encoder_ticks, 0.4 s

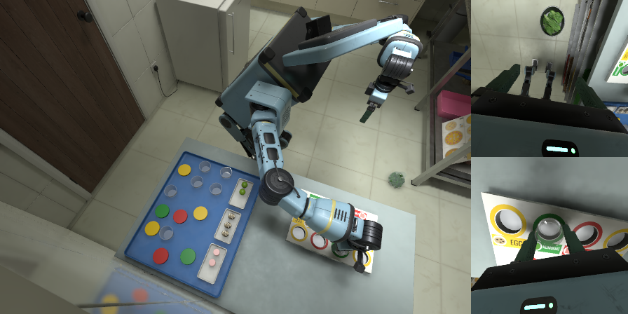R joints -50 119 75 70 97 -84 65, 568 -511 47, -1 0 -100, -84 -55 1, 52. L joints 146 9 -85 92 114 -98 85, 431 -23 254, 0 0 -100, 0 -100 0, 110. Torso joints 338. Base. Camera 314 -857 1009, -26 43 -86, 86 51 0
1474,3406,2897,2848,3146,1096,2792,52,3705,2154,1086,3092,3345,933,3019,110,338,0,0,2048

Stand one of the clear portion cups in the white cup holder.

1475,3405,2897,2848,3146,1094,2792,64,3705,2154,1086,3092,3346,933,3019,110,338,0,0,2048
